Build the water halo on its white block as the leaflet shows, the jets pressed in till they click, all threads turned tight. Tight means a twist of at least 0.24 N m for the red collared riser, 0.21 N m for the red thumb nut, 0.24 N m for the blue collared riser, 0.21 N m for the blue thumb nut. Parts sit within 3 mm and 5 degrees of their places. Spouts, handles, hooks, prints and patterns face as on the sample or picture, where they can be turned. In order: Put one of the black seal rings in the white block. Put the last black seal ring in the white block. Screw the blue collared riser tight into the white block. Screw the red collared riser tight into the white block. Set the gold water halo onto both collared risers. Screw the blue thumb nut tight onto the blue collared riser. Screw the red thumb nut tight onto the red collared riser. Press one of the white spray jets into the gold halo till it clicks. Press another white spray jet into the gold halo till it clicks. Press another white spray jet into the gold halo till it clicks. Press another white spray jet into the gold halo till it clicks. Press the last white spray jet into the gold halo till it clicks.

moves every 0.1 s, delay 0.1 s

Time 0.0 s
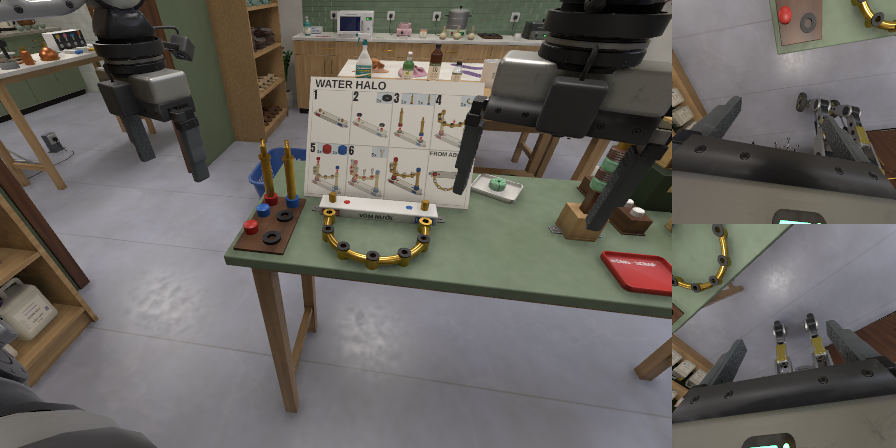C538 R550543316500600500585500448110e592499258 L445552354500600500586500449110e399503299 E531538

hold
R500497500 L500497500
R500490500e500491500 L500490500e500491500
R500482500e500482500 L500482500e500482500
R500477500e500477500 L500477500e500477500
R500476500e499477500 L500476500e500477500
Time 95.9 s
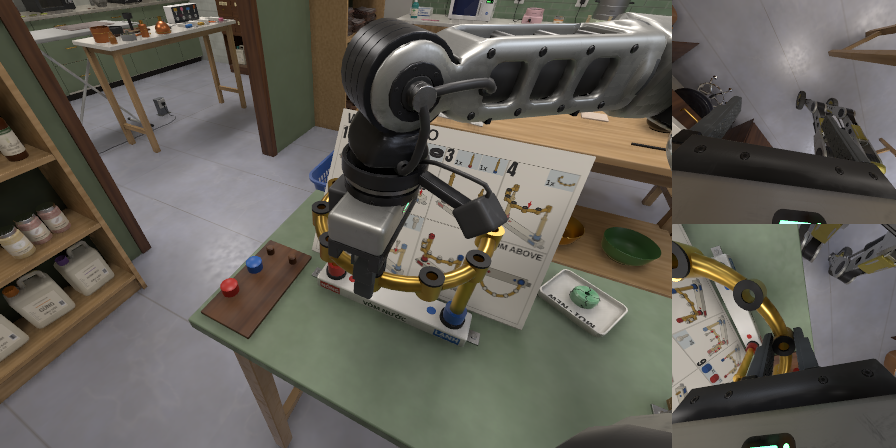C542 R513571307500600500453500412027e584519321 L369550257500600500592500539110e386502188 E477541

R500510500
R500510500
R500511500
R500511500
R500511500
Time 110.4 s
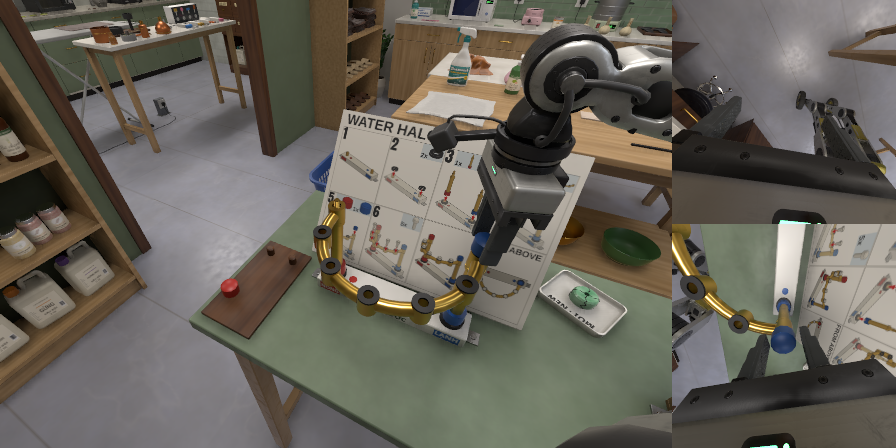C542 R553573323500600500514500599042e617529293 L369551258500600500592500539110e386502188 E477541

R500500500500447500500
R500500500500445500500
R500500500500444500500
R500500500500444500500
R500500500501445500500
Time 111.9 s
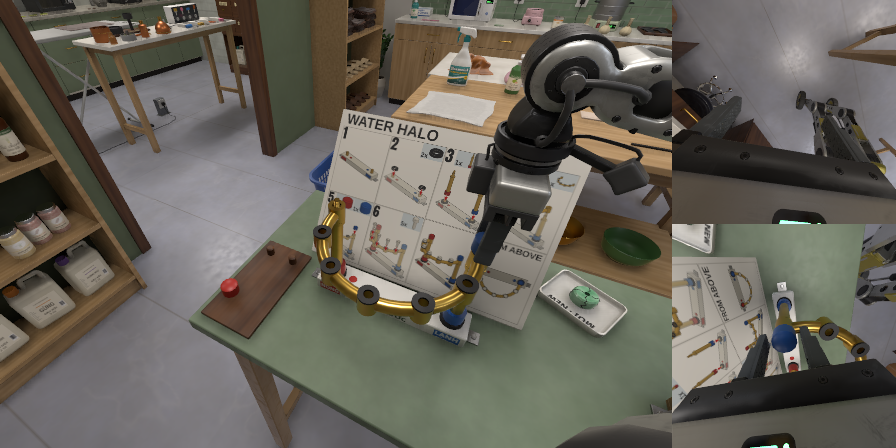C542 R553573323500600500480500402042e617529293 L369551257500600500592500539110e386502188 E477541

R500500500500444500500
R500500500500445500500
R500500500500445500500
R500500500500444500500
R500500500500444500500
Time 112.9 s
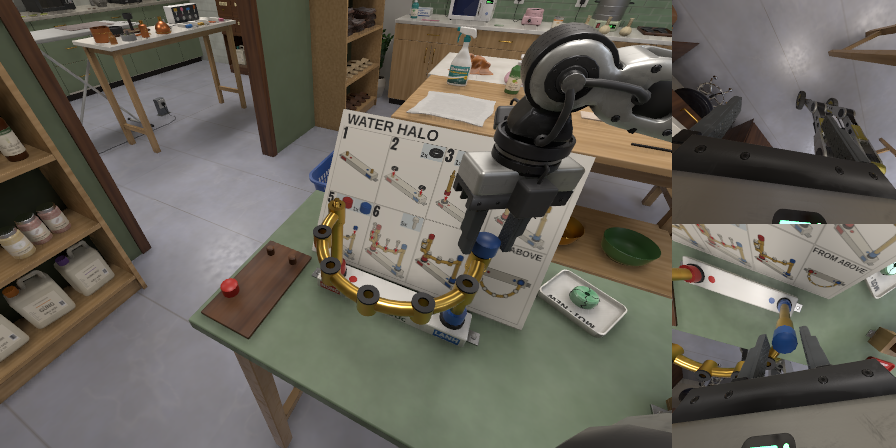C542 R553573323500600500598500518042e617529293 L369551258500600500592500539110e386502188 E477541

R501501500500449500500
R500500500500467500500
hold
hold
R500500500500500500460
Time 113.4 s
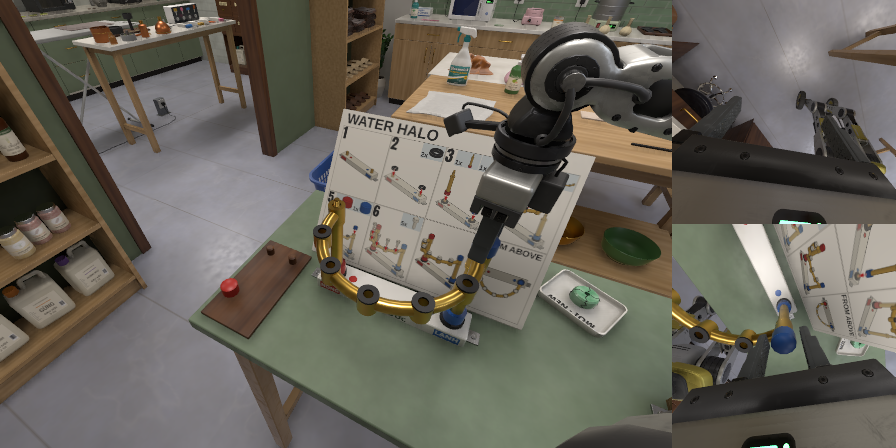C542 R553573323500600500563500577042e617529293 L369551257500600500592500539110e386502188 E477541

R500500500500500500460
R501500500500500500469
hold
R501500500500504500500
R501500500500523500500
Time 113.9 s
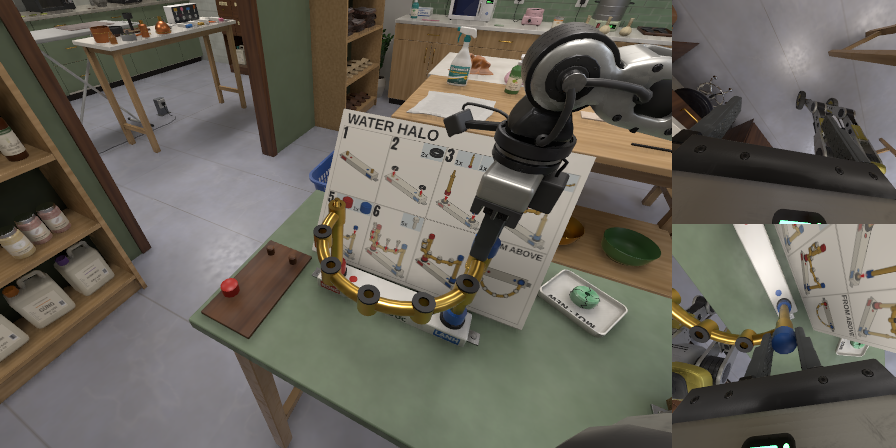C542 R553573323500600500564500577030e618529293 L369551257500600500592500539110e386502188 E477541

R501500500500544500500
R500500500500554500500
R500500500500556500500
R500500500500555500500
R500500500500555500500
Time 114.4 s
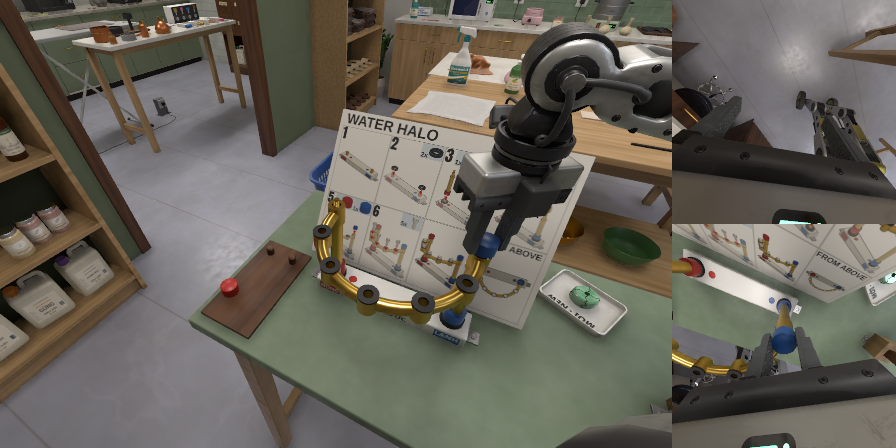C542 R553573323500600500600500504030e617529293 L369551257500600500592500539110e386502188 E477541

R500500500500556500500
R499500500500556500500
R499500500500556500500
R499500500500556501500
R499500500500556501500e500497499
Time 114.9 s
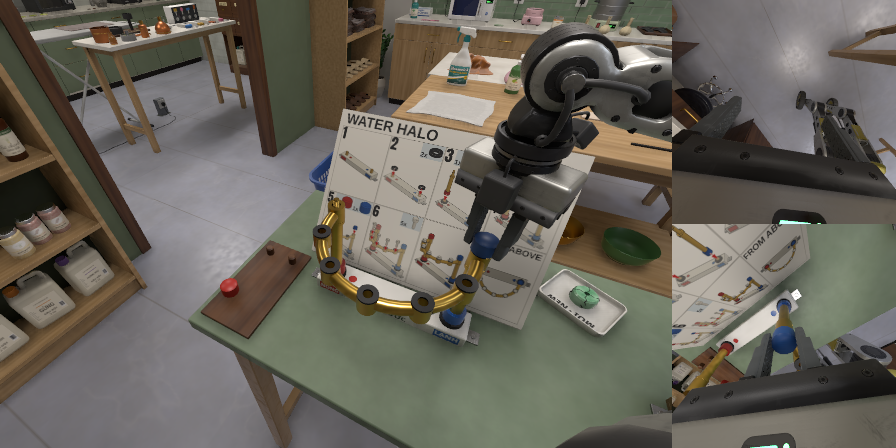C542 R553573323500600500555500417030e617529293 L369550257500600500592500539110e386502188 E477541

R498500500500555500500
R498500501500555500500
R498500501500556501500
R498500501500556500500
R498500501500556500500
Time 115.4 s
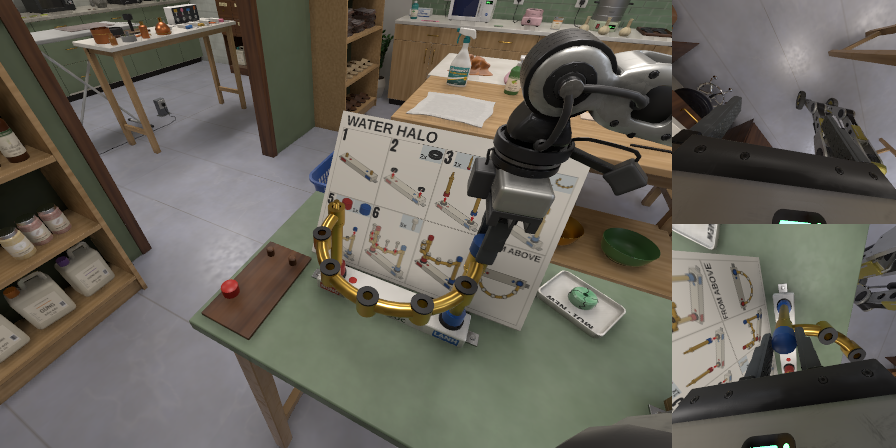C542 R553574323501600500448500415030e617530293 L369551258500600500592500539110e386503188 E477541

R498500502501556501500
R499500502501556501500
R499500502501555500500
R499500502501555500500
R499500502501556500500
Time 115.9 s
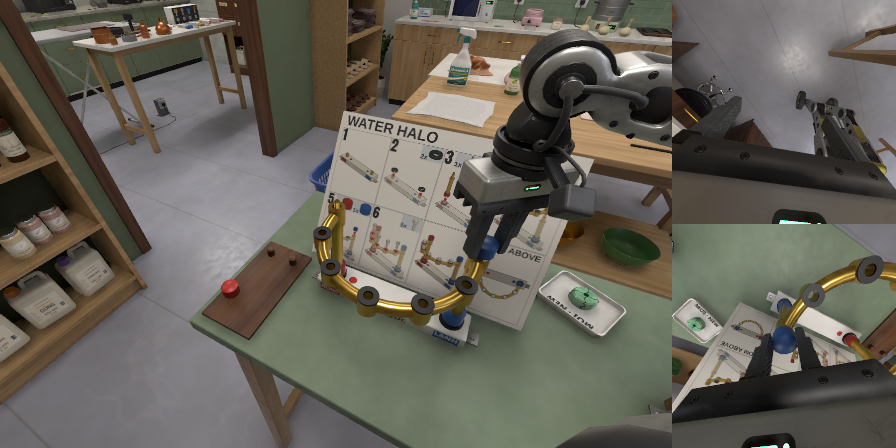C542 R553574323500600500401500490030e617530293 L369551258500600500592500539110e386503188 E477541

R499500503501556500500
R500500503501556500500
R500500502501556500500
R500500502500556500500
R501500502500556500500e500496499 Le501500500
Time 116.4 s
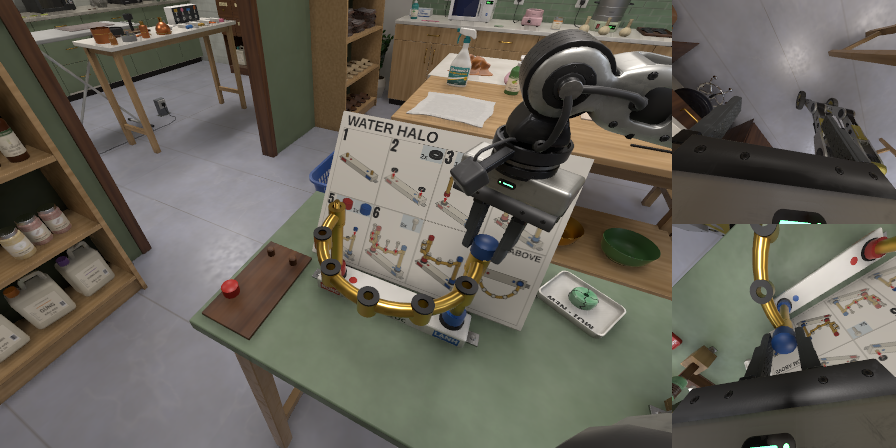C542 R553574323500600500440500580030e617530293 L369551258500600500592500539110e386503188 E477541

R501500502500556500500
R501500502500555500500
R501500501500535500500
R501500501500513500500
hold
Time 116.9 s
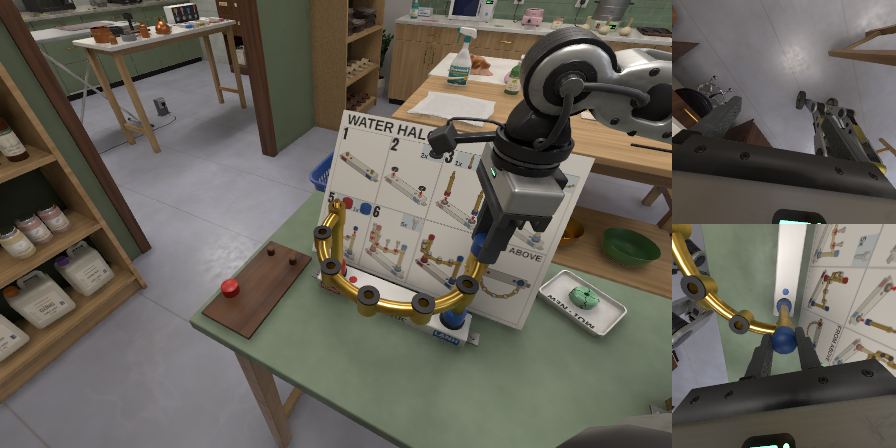C542 R553573323500600500517500599030e618529293 L369551257500600500592500539110e386502188 E477541

hold
R501500501500500500512
hold
hold
R500500500500499500500
